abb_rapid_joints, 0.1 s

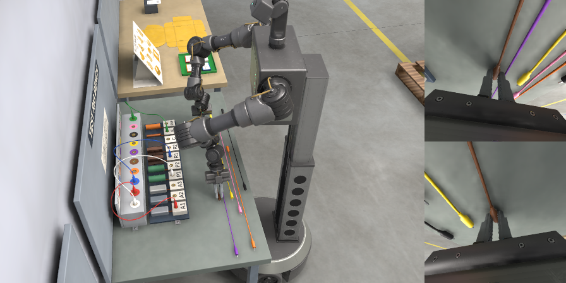R joints 66 28 -128 95 -67 -37 -113, 383 -367 16, 7 -42 -90, 99 16 0, 12. L joints 66 1 -138 100 -71 -20 -62, 285 216 19, -8 43 -90, -98 -17 0, 12. Torso joints 911. Base. Camera 290 1429 1494, 1 -73 -68, -100 0 -2
T_ROB_R: MoveAbsJ [66.3,28.2,-128.5,94.7,-66.8,-37.4,-113.0], vmax, fine, tool0;
T_ROB_R: g_MoveTo 12.2;
T_ROB_L: MoveAbsJ [66.4,0.5,-138.4,99.6,-71.4,-20.4,-61.6], vmax, fine, tool0;
T_ROB_L: g_MoveTo 12.1;
Set_torso [911.0];
Set_base [0.0,0.0,0.0];

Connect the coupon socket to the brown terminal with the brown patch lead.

T_ROB_R: MoveAbsJ [67.4,28.7,-128.0,96.7,-68.1,-36.7,-112.0], vmax, fine, tool0;
T_ROB_R: g_MoveTo 0.2;
T_ROB_L: MoveAbsJ [68.0,0.5,-137.5,102.7,-72.6,-20.4,-59.0], vmax, fine, tool0;
T_ROB_L: g_MoveTo 0.2;
Set_base [-0.1,0.0,0.0];
